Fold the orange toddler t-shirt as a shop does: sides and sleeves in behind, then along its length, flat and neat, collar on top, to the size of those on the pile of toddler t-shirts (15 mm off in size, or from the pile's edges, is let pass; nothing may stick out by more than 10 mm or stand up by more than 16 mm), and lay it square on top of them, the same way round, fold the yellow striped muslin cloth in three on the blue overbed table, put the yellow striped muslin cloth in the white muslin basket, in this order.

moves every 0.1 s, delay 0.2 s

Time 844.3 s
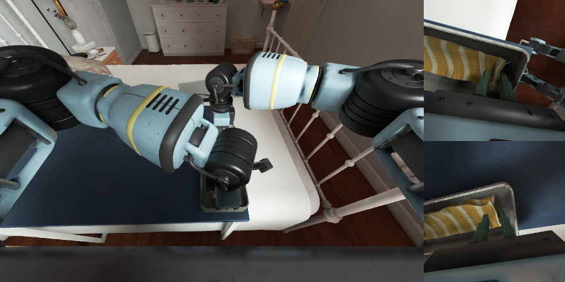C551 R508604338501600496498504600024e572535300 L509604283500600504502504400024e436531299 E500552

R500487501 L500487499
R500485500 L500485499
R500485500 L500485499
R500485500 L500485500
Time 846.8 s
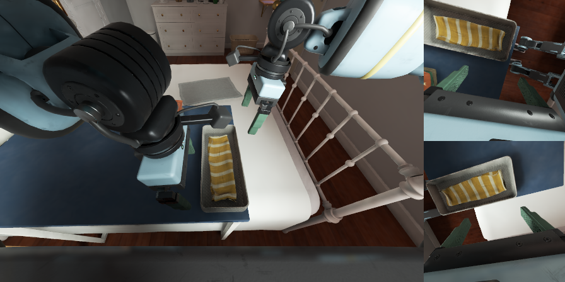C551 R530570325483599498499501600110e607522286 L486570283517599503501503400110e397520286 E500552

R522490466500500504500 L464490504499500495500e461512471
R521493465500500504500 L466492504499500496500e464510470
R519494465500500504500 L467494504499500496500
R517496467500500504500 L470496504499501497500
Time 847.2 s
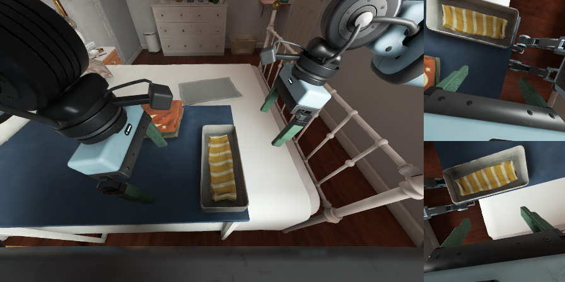C551 R540565311476597499499501600110e622522274 L470565284525597502501501400110e379524273 E500552

R515497469500500503500 L472497505499500497500
R512499473500500502500 L476499504499500497500
R509500479500500502500 L481500503500500498500
R505500488 L490500502
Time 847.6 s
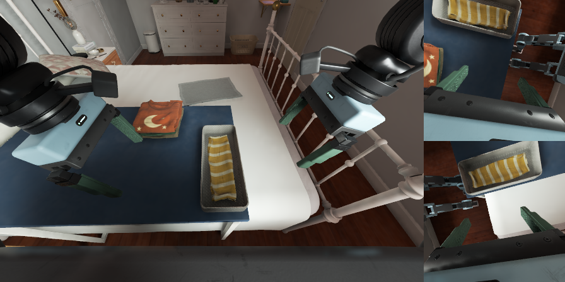C551 R547564297470596500500500600110e632525263 L457564286530595500501500400110e369529261 E500552

L497500501
hold
hold
R500500500
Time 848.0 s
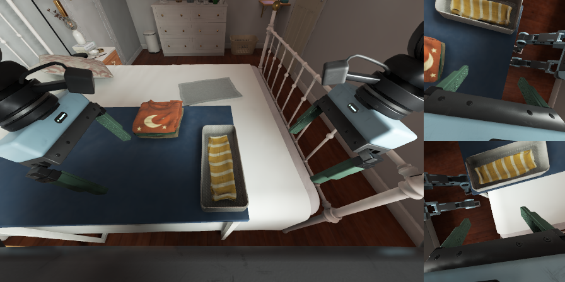C551 R548564292469595500500500600110e634526261 L453564287531595501501500400110e367530258 E500552

hold
hold
hold
hold
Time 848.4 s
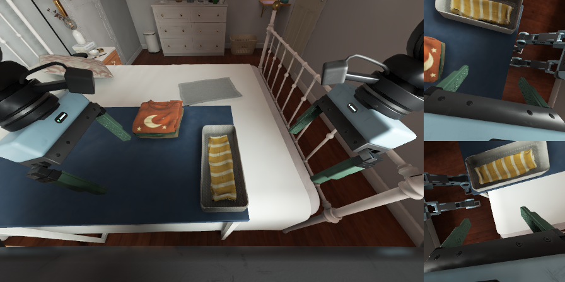C551 R548564292469595500499500600110e634526261 L454564287531595501501500400110e367530259 E500552

hold
hold
hold
hold
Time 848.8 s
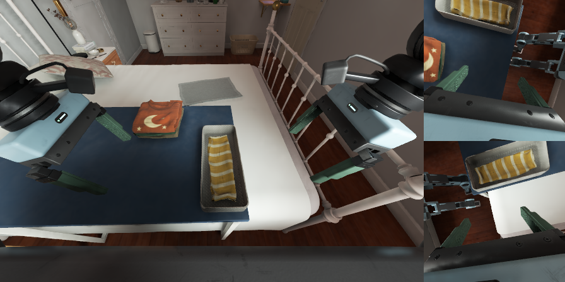C551 R548564293469595500500500600110e634526261 L454564287531595501501500400110e367530259 E500552

done
